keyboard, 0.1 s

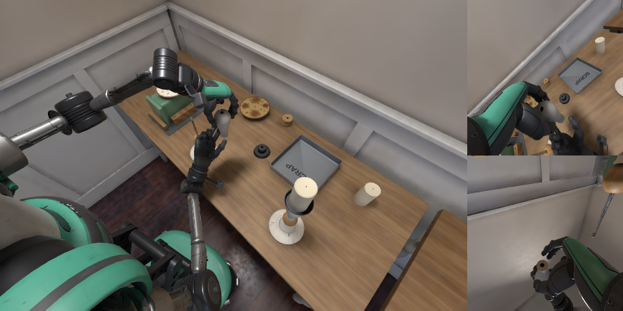R -78 538 422, 63 -77 8, -11 1 99, 54, tips 15 12 124, 24 81 126, 6 81 125, -10 41 66, -22 39 59. L -70 463 424, 0 100 -4, -82 -3 -57, 41, tips 15 -17 124, 24 -74 125, 6 -74 125, -10 -43 56, -22 -42 51. Base. Camera 794, -7 84 53, 100 8 0

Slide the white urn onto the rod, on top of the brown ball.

R> a9 f10 s1 L> x15
